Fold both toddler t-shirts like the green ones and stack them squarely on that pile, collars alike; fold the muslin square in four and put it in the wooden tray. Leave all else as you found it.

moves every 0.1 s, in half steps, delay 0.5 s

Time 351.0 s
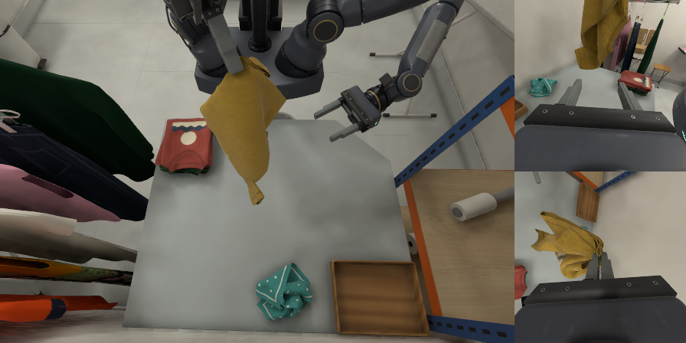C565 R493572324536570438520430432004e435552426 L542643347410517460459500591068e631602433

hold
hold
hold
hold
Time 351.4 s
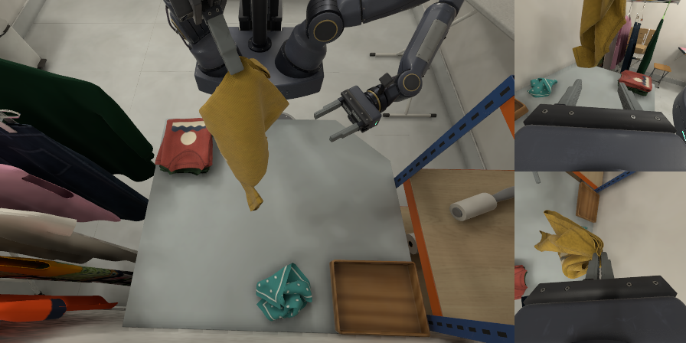C565 R493572324536570438519430432004e435552426 L542643347410517460459500591068e631602433

hold
hold
hold
hold
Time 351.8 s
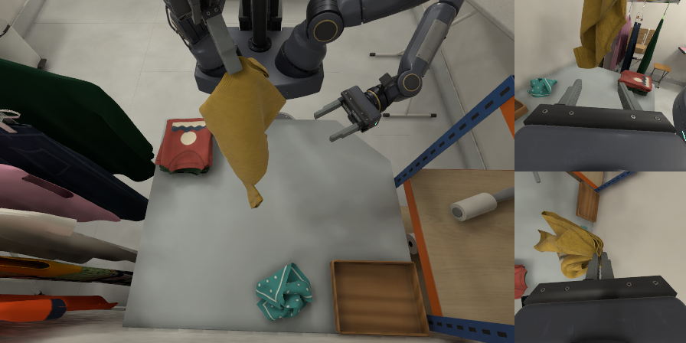C565 R492572324536570438519430432004e435552426 L542643347410517460459500591068e631602433

hold
hold
hold
hold
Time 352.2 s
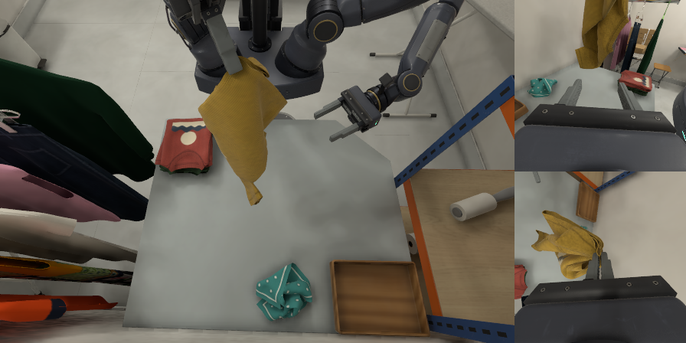C565 R492572324536570438519430432004e435552426 L542643347410517460459500591068e631602433

hold
hold
hold
hold
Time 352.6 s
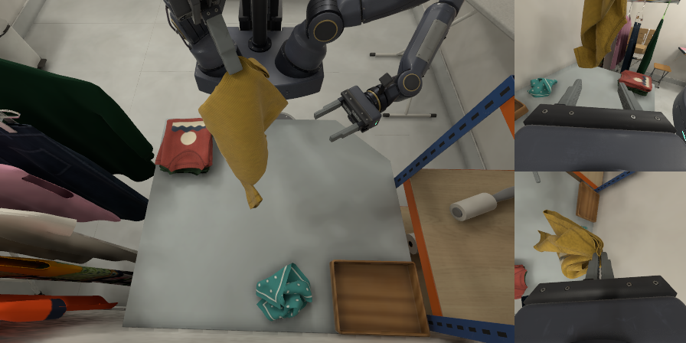C565 R492572324536570438519430432004e435552426 L542643347410517460459500591068e631602433

hold
hold
hold
hold
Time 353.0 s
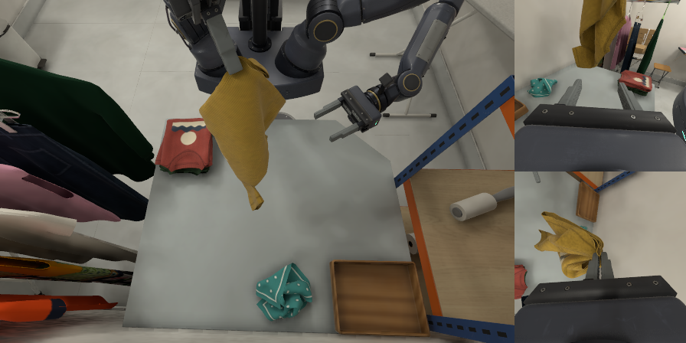C565 R492572324536570438519430432004e435552426 L542643347410517460459500591068e631602433

hold
hold
hold
hold
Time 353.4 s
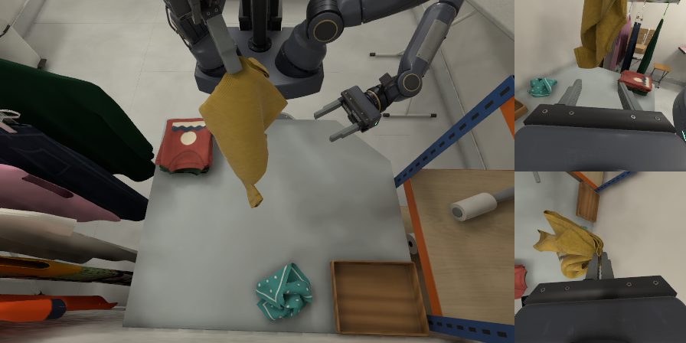C565 R492572324536570438519430432004e435552426 L542643347410517460459500591068e631602433

hold
hold
hold
hold
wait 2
